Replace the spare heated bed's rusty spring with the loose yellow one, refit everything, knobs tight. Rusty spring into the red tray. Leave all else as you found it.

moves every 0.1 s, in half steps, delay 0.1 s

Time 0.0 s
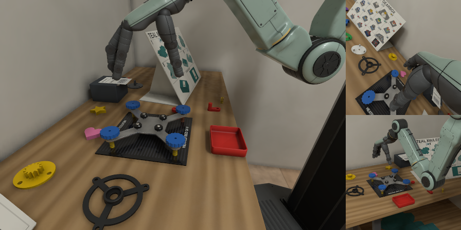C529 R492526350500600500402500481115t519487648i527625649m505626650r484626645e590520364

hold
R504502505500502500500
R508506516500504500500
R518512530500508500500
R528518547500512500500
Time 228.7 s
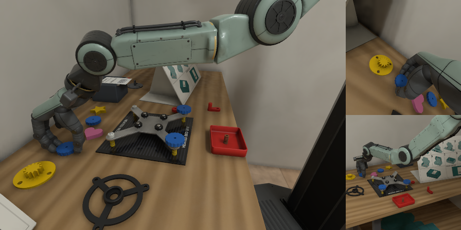C529 R438573341500600500401500513043t519523649i531584650m508585650r487549580e552498355

Rt501506499i500499500m500497499
Rt501514498i500498499m500493498r500500497
Rt502521496i499494498m499490497r500500496
Rt502520496i499492498
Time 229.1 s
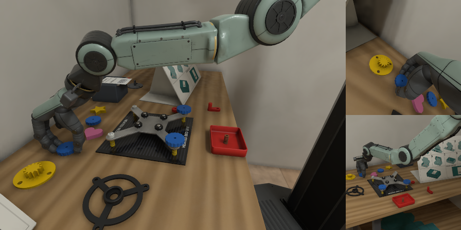C529 R438573341500600500401500513040t519525648i531583650m508584650r487549578e552498355

R497496500500496500500i499491498m500490497r500500497
R497490500500488500500r500500497
R500476500500476500500r500500497
R502466501500462500500t501518496r500501497
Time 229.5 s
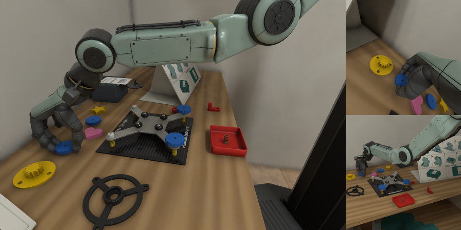C529 R438572341500600500400500509039t520526648i531583649m508584649r487549574e552498356

R500456500500452500500r500501497
R500452500498448499500
R500450500498446499500r500501497
R506452502498444499500
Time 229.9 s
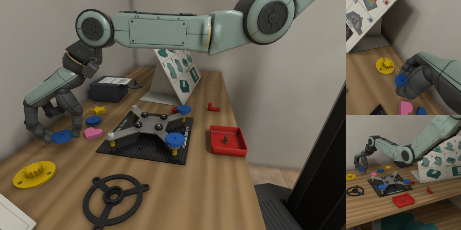C529 R438562341500600501404500471039t520526648i531583649m509584649r487550571e552498360

R515456506498442499500
R530462506498436499500r500501498
R546468511498432499500
R564478514498430499500
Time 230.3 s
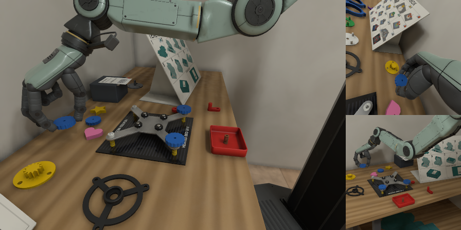C529 R443553342499600501428500431039t520526648i531583649m509584649r487551568e548495365

R577488516498428499500
R579494517500434497500
R572496517500442497500
R555496512500454497500
